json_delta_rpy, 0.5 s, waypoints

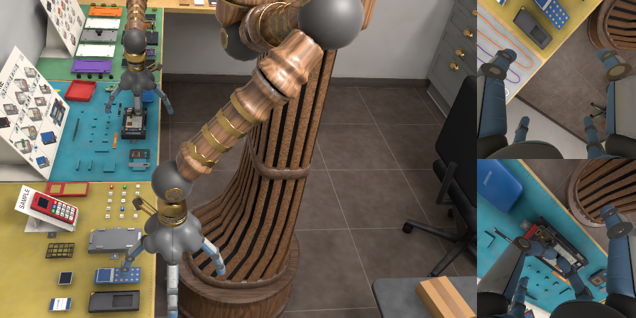R 396 -151 884, -1 0 -100, 0 100 0, 6, tips 0 -12 163, 116 0 177, 0 13 164, -115 0 177. L 262 687 1019, 0 0 -100, 0 -100 0, 195, tips 0 110 179, 110 0 179, 0 -110 179, -110 0 179. Base. Camera 255 1367 1937, -13 -76 -64, -99 9 9

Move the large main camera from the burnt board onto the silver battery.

{"right": {"position": {"x": 3.3, "y": 38.8, "z": -18.6}, "rotation": {"roll": 0.1, "pitch": -0.1, "yaw": 0.0}, "grip": 0.00, "thumb": {"thumb_x": 0.0, "thumb_y": 5.2, "thumb_z": -4.3}, "index": {"index_x": -0.1, "index_y": 0.0, "index_z": 0.1}, "middle": {"middle_x": 0.0, "middle_y": -7.0, "middle_z": -5.0}, "ring": {"ring_x": -0.1, "ring_y": 0.0, "ring_z": -0.1}}, "left": {"position": {"x": -0.1, "y": -0.1, "z": 0.1}, "rotation": {"roll": 0.0, "pitch": -0.1, "yaw": 0.0}}, "base": {"forward": 0.1, "left": 0.1, "turn_left": 0.0}}
